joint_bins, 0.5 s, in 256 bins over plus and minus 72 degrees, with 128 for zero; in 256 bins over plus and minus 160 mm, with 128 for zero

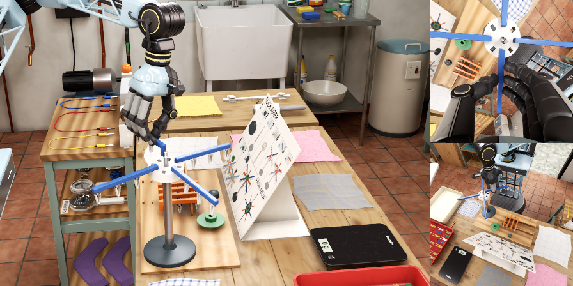R joints -71 54 -99 115 47 88 106, 543 59 1124, -15 -3 -99, -85 -50 14, 6, tips 0 -16 176, 30 13 178, 0 13 178, -30 13 178. Torso joints 494. Camera 499 -1281 1714, 14 90 -42, 99 -15 0

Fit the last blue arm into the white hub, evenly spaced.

128 127 129 130 129 129 129 0 128 128 128 128 127 127 128 127 127 128 128 128 128
